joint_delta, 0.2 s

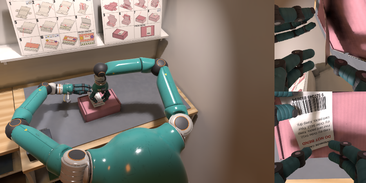R joints 131 44 -85 95 -77 85 -13, 497 -1 132, 8 -1 -100, 4 -100 1, 28, tips 0 -23 146, 12 22 147, -12 21 146. L joints 96 59 -69 72 -14 64 62, 580 39 144, -17 -96 -20, 46 11 -88, 21, tips 0 21 146, 12 -18 146, -12 -18 146. Torso joints 374. Base. Camera -293 276 1024, 60 -40 -69, -44 -89 13

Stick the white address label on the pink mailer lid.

R500500500500500500500501t500500500i500500500m500500500 L484480516482508535457498t500498499i500500500m500500500 B500500500
